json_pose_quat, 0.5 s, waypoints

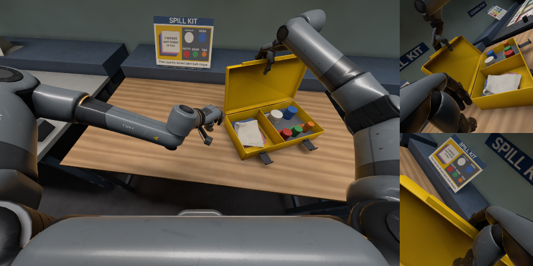R 750 -299 309, 1 0 -100, 96 28 1, 49, tips 17 13 124, 26 78 125, 6 79 125, -15 79 121. L 472 -61 212, 21 -17 -96, -72 64 -27, 23, tips 17 -27 123, 25 -67 124, 6 -67 124, -13 -40 67. Base. Head 0 55. Camera 122 0 656, 57 0 -82, 0 -100 0
{"right": {"position": [0.750, -0.299, 0.309], "rotation": [0.003, 0.599, 0.801, 0.002], "gripper": 0.049, "thumb": [0.017, 0.013, 0.124], "index": [0.026, 0.078, 0.125], "middle": [0.006, 0.079, 0.125], "ring": [-0.015, 0.079, 0.121]}, "left": {"position": [0.472, -0.061, 0.212], "rotation": [0.060, -0.409, 0.903, -0.121], "gripper": 0.023, "thumb": [0.017, -0.027, 0.123], "index": [0.025, -0.067, 0.124], "middle": [0.006, -0.067, 0.124], "ring": [-0.013, -0.040, 0.067]}, "base": [0.000, 0.000, 0.000], "head": [0.001, 0.961]}

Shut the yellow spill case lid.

{"right": {"position": [0.728, -0.306, 0.314], "rotation": [0.017, 0.599, 0.800, 0.024], "gripper": 0.034, "thumb": [0.017, 0.022, 0.123], "index": [0.026, 0.073, 0.124], "middle": [0.006, 0.075, 0.124], "ring": [-0.015, 0.077, 0.121]}, "left": {"gripper": 0.024, "thumb": [0.017, -0.026, 0.123], "index": [0.026, -0.067, 0.124], "ring": [-0.013, -0.040, 0.066]}}
